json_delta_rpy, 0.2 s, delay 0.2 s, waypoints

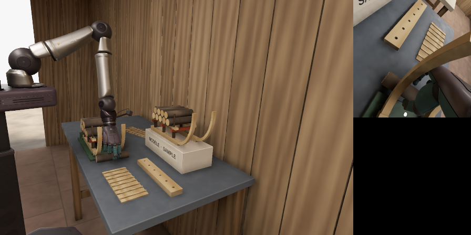R 300 -276 33, 10 26 -96, -36 -89 -28, 41, tips 15 18 124, 24 75 126, 6 75 125, -10 40 66, -22 39 60. Base. Camera -265 -1095 465, 76 60 -24, 63 -77 4

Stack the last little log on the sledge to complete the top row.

{"arm": {"position": {"x": 1.7, "y": 2.9, "z": -9.8}, "rotation": {"roll": 0.6, "pitch": -0.3, "yaw": 0.0}, "thumb": {"thumb_x": 0.0, "thumb_y": -0.1, "thumb_z": -0.1}, "index": {"index_x": -0.1, "index_y": 0.6, "index_z": -0.1}, "middle": {"middle_x": 0.0, "middle_y": -0.1, "middle_z": 0.0}, "ring": {"ring_x": 0.2, "ring_y": -0.4, "ring_z": 0.1}, "little": {"little_x": 0.2, "little_y": 0.0, "little_z": 0.1}}, "base": {"forward": 0.1, "left": -0.4, "turn_left": 0.0}}
